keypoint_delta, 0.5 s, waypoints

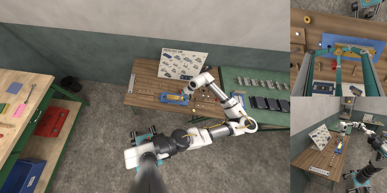R 349 868 339, 0 100 0, -86 0 51, 22, tips 0 -17 199, 16 8 199, -14 9 199. Base. Camera 938, 0 93 37, 100 1 0

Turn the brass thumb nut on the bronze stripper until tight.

R500500500505500491495500509t500495500i503502500m496502500 B500500500
